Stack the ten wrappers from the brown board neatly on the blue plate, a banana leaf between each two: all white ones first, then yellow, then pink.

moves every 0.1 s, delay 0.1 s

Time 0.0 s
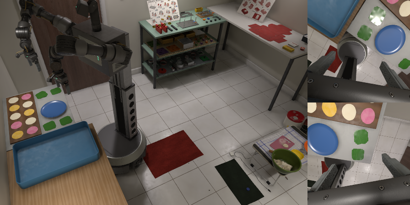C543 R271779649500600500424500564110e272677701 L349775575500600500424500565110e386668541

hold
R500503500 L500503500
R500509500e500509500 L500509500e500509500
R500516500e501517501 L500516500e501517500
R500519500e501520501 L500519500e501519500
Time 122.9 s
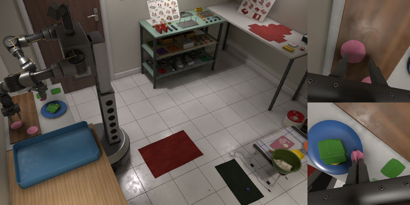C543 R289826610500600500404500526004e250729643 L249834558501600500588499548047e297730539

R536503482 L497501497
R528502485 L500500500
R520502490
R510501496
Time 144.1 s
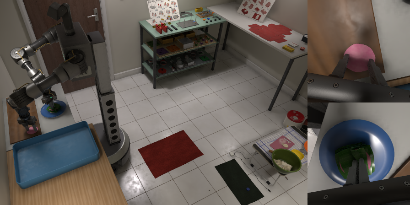C543 R304840600500600500465500406003e261742631 L282844544500600500600500494047e315736511

R499503501 L500502499500500500490
L500502499500500500490
L500502500500500500490
L500502500500500500490
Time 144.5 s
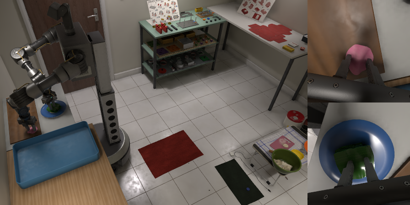C543 R304840600501600500465500406027e261742631 L282844544500600500600500494032e315736511

L500502500500500500490
L500502500500500500490
L500502500500500500491
L500502500500500500493
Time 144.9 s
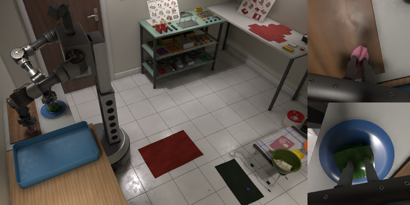C543 R304840600501600500465500406027e261742631 L282844544500600500600500494009e315736511

L500502500500500500495
hold
hold
R499492502 L501492501
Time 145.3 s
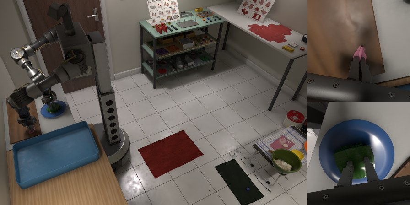C543 R304840600501600500465500406027e261742631 L282844544500600500600500494004e315736511

R498480503500500501520 L502480504500500500490
R494469508500502501500 L504470512500502500500
R490463514500505500500 L508466521500504500500
R484462523500506500500e479468520 L512468532500504500500
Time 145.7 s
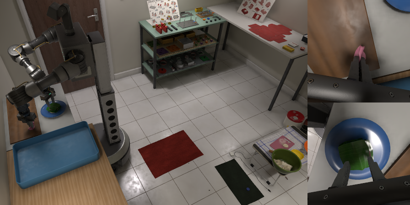C543 R302830602500600500463500407047e259736632 L283835547500600500600500492003e316731510

R479468530500506500500e476469527 L515475539500504499500
R474476536500506500500 L516482544500505499500e481488521
R472483539500506500500 L517489546500505499500
R471488540500506500500 L517493547500504500500
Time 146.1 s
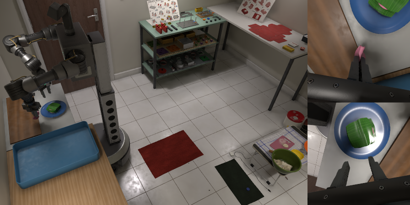C543 R293818615500600500455500411047e249724643 L290825564500600500599500485003e310724515

R471493541500506500500 L519497548500504500500
R470497541501506500500 L519499548500505500500
R471500541501506500500 L518501547500505499500
R472502539500506500500 L517503545500505499500
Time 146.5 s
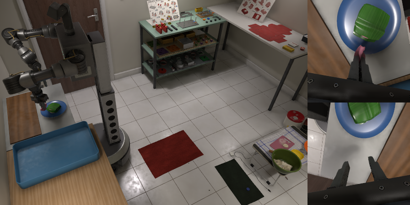C543 R279815635500600500446500416047e238720671 L299824587500600500598500478003e299726534

R475504535500506500500 L516503540500504500500
R480504528501506500500e495499538 L513503531500504500500
R487503519501506500500e497498525 L509503522500504500500
R493501508 L505502510501503500500
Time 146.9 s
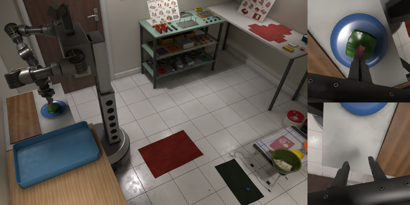C543 R270817647500600500439500421047e235720688 L304825601500600499596500473003e294730548

R498500502
L500500499
hold
L500501501
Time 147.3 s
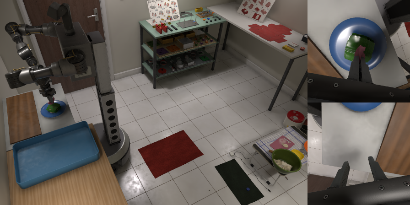C543 R270817648500600500438500422047e235720689 L305826601500600500596500472003e294730548

L500510500
L500520500
L500524499e502517503
L500522499
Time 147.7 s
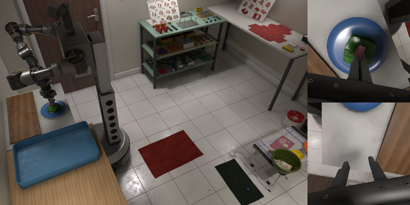C543 R270817648500600500438500422047e235720689 L304831602500600500596500472003e294734548

L500518500
L500513500500500500510
L501510500500500500508
L500508500
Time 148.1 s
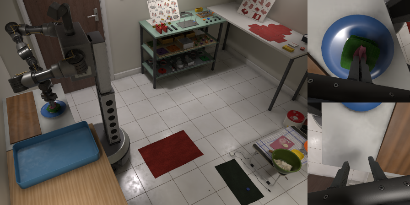C543 R270817648500600500438500422047e235720689 L304838601500600500596500472006e295740549

L500505500
hold
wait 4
L500502500500500500540
hold
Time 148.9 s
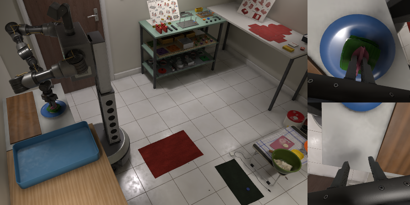C543 R270817648500600500438500422047e235720689 L304840602500600500596500472012e295741549

L500503499
hold
hold
L500502500
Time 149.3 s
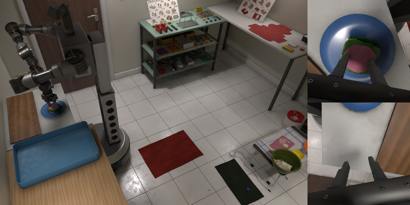C543 R270817648500600500438500422047e235720689 L304840601500600500596500471051e295741549

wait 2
L501492499
L501480497
L502469491499497500500
L505463485500495500500
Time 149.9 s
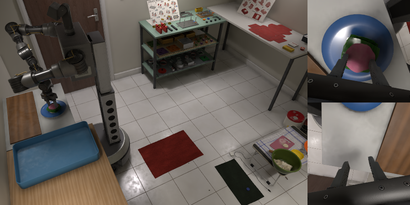C543 R270817648500600500438500422047e235720689 L305836601500600500596500471052e295738548

L508464476500494500500
L510468467500494500500
L511475459500494500500e516472460
L513482455500494500500
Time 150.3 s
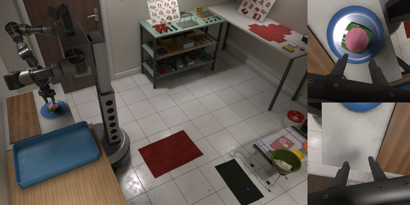C543 R270817648500600500438500422047e235720689 L307821591500600500598500480052e297726538

L514489454500494499500
L514494454500494499500
L514497452500494500500
L514500453499494500500
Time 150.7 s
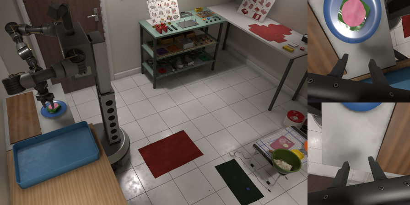C543 R270817648500600500438500422047e235720689 L313815572500600500599500488052e308719518

L513502455499494500500
L512503459500494500500
L509503468500494500500e535499473
L506502478500495500500e522497484
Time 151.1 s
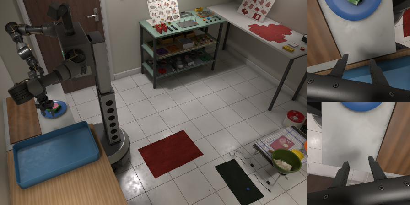C543 R270817648500600500438500422047e235720689 L319816551500600500600500499052e330719497

L503501489499497500500
hold
hold
hold
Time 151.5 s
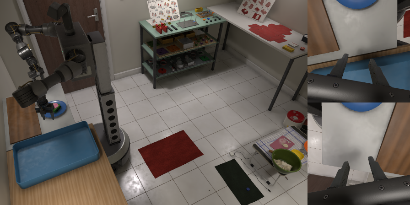C543 R270816648500600500438500422047e235720689 L320817547500600500600500502052e332718495

hold
hold
hold
hold
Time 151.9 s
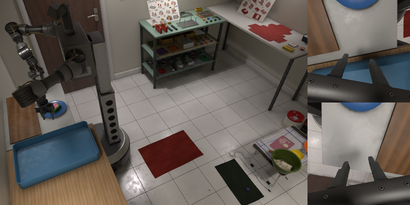C543 R270817648500600500438500422047e235720689 L320817547500600500600500502052e332718495

hold
hold
hold
hold
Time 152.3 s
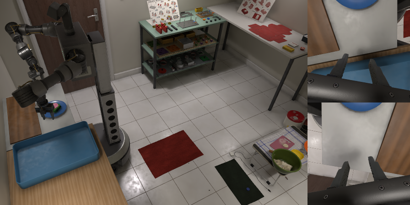C543 R270817648500600500438500422047e235720689 L320817547500600500600500502052e332718495

hold
hold
hold
hold
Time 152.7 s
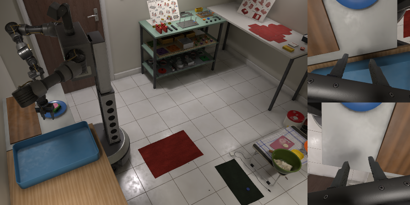C543 R270817648500600500438500422047e235720689 L320817547500600500600500502052e332718495

done
